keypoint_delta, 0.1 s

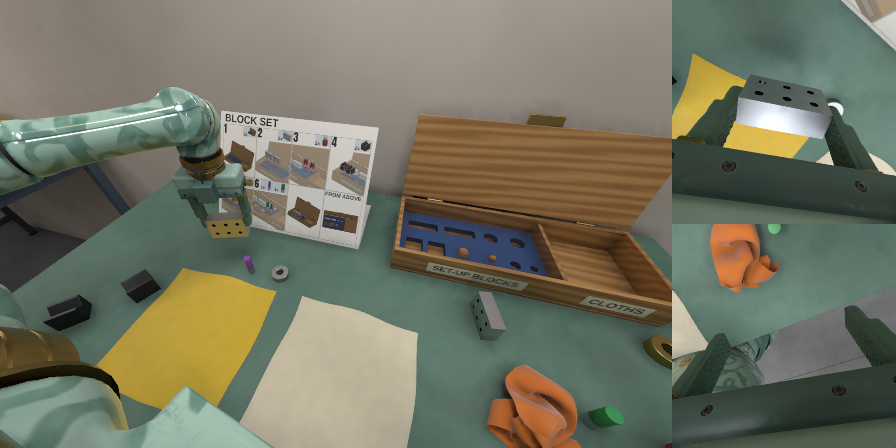R 352 239 -10, 0 100 0, 90 0 -43, 110. L -233 348 386, -1 100 -1, 100 1 8, 76. Base. Head 26 43. Camera 1346, 0 68 73, 100 0 0

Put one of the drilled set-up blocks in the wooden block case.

R500500499501500501501500501 L539495493488500509511500492 B500500500 E499500
